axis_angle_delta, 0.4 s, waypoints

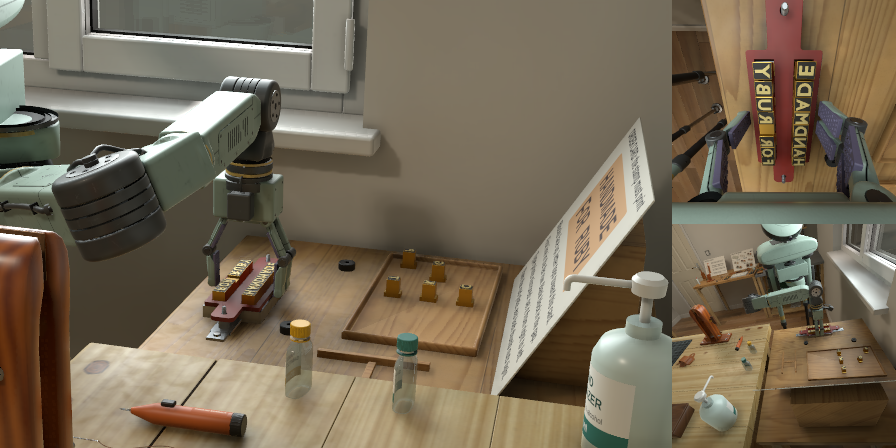R 534 44 32, 0 0 -100, 98 -22 0, 84. Base. Camera 635 -1395 585, 1 95 -31, 100 0 4

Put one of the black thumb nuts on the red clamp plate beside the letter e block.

position: 0.0 0.0 1.7; rotation: -0.12 -0.98 -0.17 0.1
base: 0.0 0.0 0.0
